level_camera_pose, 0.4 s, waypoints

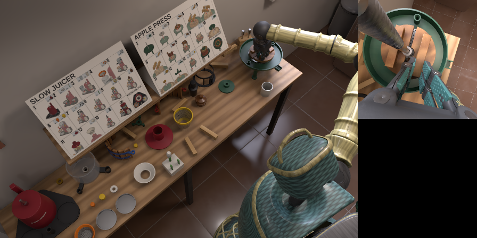R 379 1407 1197, 19 97 17, 65 0 -76, 19. Base. Camera 2323, -5 87 50, 100 5 0
R595852549519597517565500424019 B500500500

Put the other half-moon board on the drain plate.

R594853550521596518565500424007 B499500500
